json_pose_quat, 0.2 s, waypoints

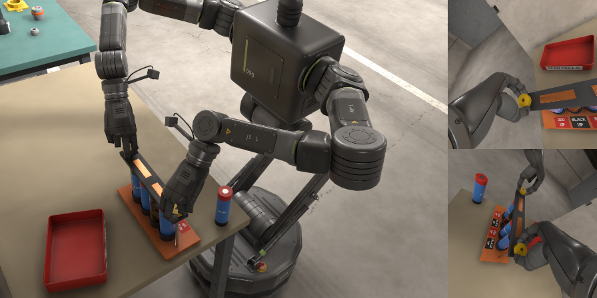R 483 -60 177, 1 -1 -100, 36 93 -1, 22, tips 16 27 124, 24 64 125, 6 66 125, -10 43 56, -22 41 51. L 492 183 176, 0 -1 -100, -95 -31 0, 23, tips 13 -27 124, 24 -65 125, 6 -65 125, -10 -43 56, -22 -42 51. Base. Camera 805 651 925, -49 -52 -69, -78 62 9
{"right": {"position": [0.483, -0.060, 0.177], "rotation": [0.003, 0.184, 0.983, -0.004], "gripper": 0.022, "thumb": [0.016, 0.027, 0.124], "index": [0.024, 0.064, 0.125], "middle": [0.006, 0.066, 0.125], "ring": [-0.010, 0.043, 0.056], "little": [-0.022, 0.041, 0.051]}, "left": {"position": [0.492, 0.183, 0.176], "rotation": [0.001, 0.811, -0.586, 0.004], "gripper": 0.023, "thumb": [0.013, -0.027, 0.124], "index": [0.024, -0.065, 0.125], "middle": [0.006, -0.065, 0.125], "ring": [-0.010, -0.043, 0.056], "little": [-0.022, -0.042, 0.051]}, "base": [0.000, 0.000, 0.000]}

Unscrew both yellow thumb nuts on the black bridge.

{"right": {"position": [0.486, -0.061, 0.177], "rotation": [0.000, 0.005, 1.000, -0.001], "gripper": 0.007, "thumb": [0.013, 0.045, 0.118], "index": [0.023, 0.055, 0.123], "middle": [0.006, 0.055, 0.122], "ring": [-0.011, 0.043, 0.056], "little": [-0.021, 0.041, 0.051]}, "left": {"position": [0.494, 0.183, 0.177], "rotation": [0.001, 0.903, -0.429, -0.001], "gripper": 0.009, "thumb": [0.018, -0.045, 0.119], "index": [0.022, -0.056, 0.122], "middle": [0.006, -0.058, 0.122], "ring": [-0.011, -0.042, 0.056]}}
